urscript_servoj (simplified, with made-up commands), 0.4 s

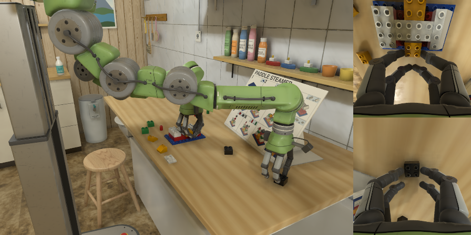R joints 20 42 28 19 145 108 -83, 632 -401 885, 0 0 -100, -88 -47 0, 33, tips 18 -24 147, 18 25 146, -18 25 147, -18 -25 146. L joints -34 3 50 58 123 144 -14, 463 -63 906, -1 1 -100, 99 14 0, 29, tips 18 23 146, 18 -22 147, -18 -6 147, -18 8 146. Torso joints 743. Base. Camera 132 -988 1360, 26 89 -36, 96 -29 -2
right: servoj([0.3537, 0.7248, 0.4972, 0.3332, 2.5386, 1.8905, -1.4510])
right: rq_move(188)
right: set_thumb([0.018, -0.024, 0.147])
right: set_index([0.018, 0.025, 0.146])
right: set_middle([-0.018, 0.025, 0.147])
right: set_ring([-0.018, -0.025, 0.146])
left: servoj([-0.6013, 0.0489, 0.8652, 1.0091, 2.1457, 2.5064, -0.2452])
left: rq_move(196)
left: set_thumb([0.018, 0.023, 0.146])
left: set_index([0.018, -0.022, 0.147])
left: set_middle([-0.018, -0.006, 0.147])
left: set_ring([-0.018, 0.008, 0.146])
set_torso([0.743])
set_base([0.000, 0.000, 0.0000])

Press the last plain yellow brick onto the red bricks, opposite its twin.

right: servoj([0.3549, 0.7219, 0.4917, 0.3366, 2.5433, 1.8814, -1.4474])
right: rq_move(195)
right: set_thumb([0.018, -0.022, 0.146])
right: set_index([0.018, 0.024, 0.147])
right: set_middle([-0.018, 0.017, 0.147])
right: set_ring([-0.018, -0.019, 0.147])
left: servoj([-0.6005, 0.0448, 0.8953, 0.9984, 2.1243, 2.5358, -0.2683])
left: rq_move(158)
left: set_thumb([0.018, 0.034, 0.146])
left: set_index([0.018, -0.031, 0.146])
left: set_middle([-0.018, -0.024, 0.146])
left: set_ring([-0.018, 0.024, 0.146])
